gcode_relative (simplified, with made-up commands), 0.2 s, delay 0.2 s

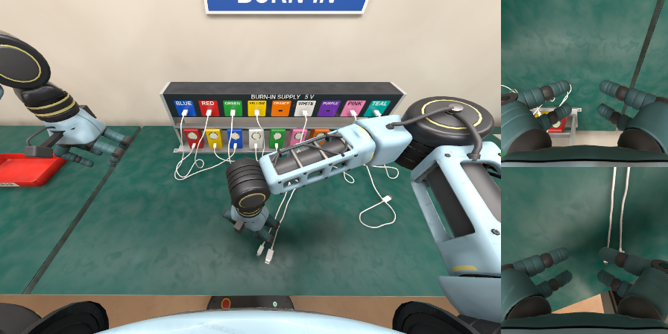R 301 -2 56, 4 -3 -100, -50 -87 1, 34, tips 19 -25 110, 19 25 109, -19 25 110, -19 -25 110. L 400 344 212, 0 0 -100, -1 100 0, 34, tips 19 25 110, 19 -25 109, -19 -25 109, -19 25 110. Base. Head 0 50. Camera 129 -1 517, 64 0 -77, 0 -100 0

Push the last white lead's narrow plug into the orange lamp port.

T1 G91 G1 X0.3 Y-0.9 Z-0.1 A0.0 B0.0 C0.0 S33.9
T2 G91 G1 X0.3 Y-1.0 Z0.2 A0.0 B0.0 C0.0 S33.8
M100 (base) -4.1 -11.3 0.0
